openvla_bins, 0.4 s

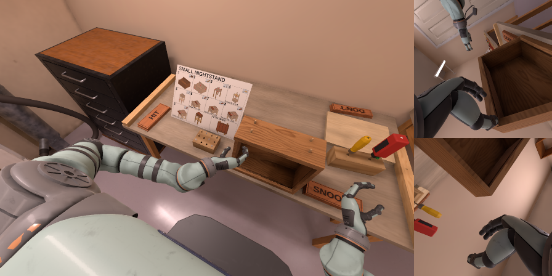R 447 160 437, 94 -33 12, -35 -91 23, 42, tips 13 12 105, 17 67 106, 3 67 106. L 103 42 577, 42 -54 73, -89 -8 46, 42, tips 13 -13 104, 18 -67 105, 4 -67 105. Base. Head 27 50. Camera 1440, -3 -60 -80

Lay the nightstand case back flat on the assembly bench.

99 145 173 110 126 75 134 128 128 128 128 128 128 128 128 128 125 140 153 170 127 132 132 128 128 128 128 128 128 128 128 128 128 128 128 128 128
